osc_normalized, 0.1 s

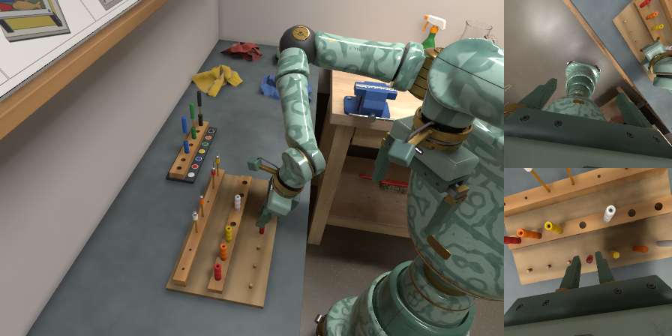R 461 -249 932, 29 -20 -94, -57 -82 0, 28. L 349 -3 1199, 0 0 -100, 0 -100 0, 110. Base. Camera 737 230 1587, -33 -67 -67, -91 41 4

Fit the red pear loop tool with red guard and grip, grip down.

[0.002, 0.001, -0.017, 0.000, 0.000, 0.000, 0.50, 0.000, 0.000, 0.000, 0.000, 0.000, 0.000, -1.00, 0.000, 0.000, 0.000]
